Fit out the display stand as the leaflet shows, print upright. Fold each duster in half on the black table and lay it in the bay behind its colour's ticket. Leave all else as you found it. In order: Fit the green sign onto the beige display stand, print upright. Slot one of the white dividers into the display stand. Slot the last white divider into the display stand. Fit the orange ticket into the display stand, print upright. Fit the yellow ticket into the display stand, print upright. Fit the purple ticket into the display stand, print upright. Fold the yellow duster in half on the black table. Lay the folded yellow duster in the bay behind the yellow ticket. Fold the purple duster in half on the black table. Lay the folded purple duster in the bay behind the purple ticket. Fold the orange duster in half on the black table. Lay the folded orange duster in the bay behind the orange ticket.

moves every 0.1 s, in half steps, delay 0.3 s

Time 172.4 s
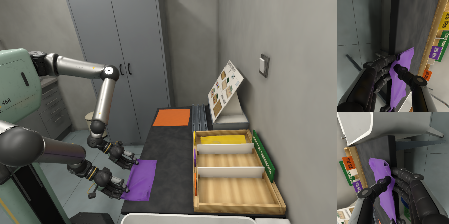C527 R430673402574567492433574507000t500489646i523502645m500507649r477503647e397567351 L435672445574567492566426493002t500511646i523497648m500492648r477497647e413565500

R501484503 L501482498t500491496i500507498m500505497r500503499
R501486503 L500488500
Lt500491496i500504498r500503499
R496498499 Lt500491496m500507497
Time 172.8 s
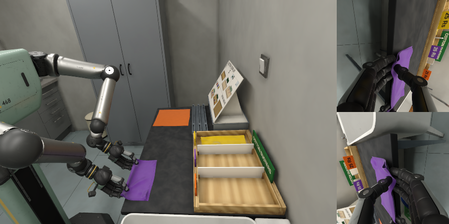C527 R430670403574567492433574508000t500491646i523502645m500508649r477501646e396567349 L435670444574567492566426493000t500510646i523500647m500493648r477498646e413564502

Rt500510496 Lt500490496i500502499m500508497
Rm500489496r500498500 Lt500490495r500502499
Rt500511495i500499499m500489495r500498499 Lt500489495i500502499
Rt500511495m500488495r500498499 L498496499t500488495m500510496r500502499
R500486500501500504500t500512495i500498500r500498499 L498486499501500504500t500488494i500502499r500502499
R504470501500500511500t500513494m500487494r500498499 L502470501500500511500t500487494i500502499m500511496r500502499
R501450503504502518500t500513494i500498500m500486494r500497499 L504452499504502518500r500502499
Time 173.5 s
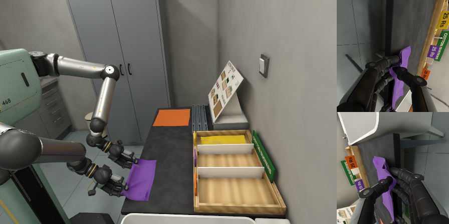C527 R430670403574567492433574508000t500492645i523501645m500509649r477499645e396567349 L435669444574567492566426493000t500508645i523504645m500491648r477501645e413564502

R496434501509506527500t500513494i500498499m500485494e476506449 L510434497508506524500t500486493i500502499m500512495r500502499e492484550
R492424499512510530500t500514493r500497498e484496467 L511426498512510526500r500502499
R489420500512514530500m500484493r500497498e504472489 L512424496514514526500
R486420503512518530500t500514493i500499499e523438506 L513424498516516527500
